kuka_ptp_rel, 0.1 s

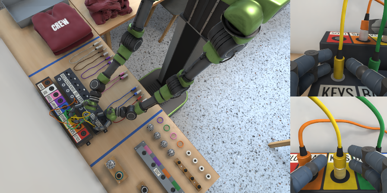R joints -11 19 51 104 -30 -20, 764 -63 875, 99 0 -15, 1 -100 9, 29, tips 0 -25 146, 12 21 147, -12 21 147. L joints -16 14 44 136 -36 -53, 692 39 827, 100 -1 -5, -1 -100 -3, 19, tips 0 19 145, 12 -18 146, -12 -18 146. Torso joints 664. Base. Camera 696 354 2020, -29 -22 -93, -77 63 9

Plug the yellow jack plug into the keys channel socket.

R: GRIP(28.9)
L: PTP_REL {A1 -0.02, A2 -0.07, A3 0.13, A4 -0.03, A5 0.05, A6 0.05}
L: GRIP(21.2)
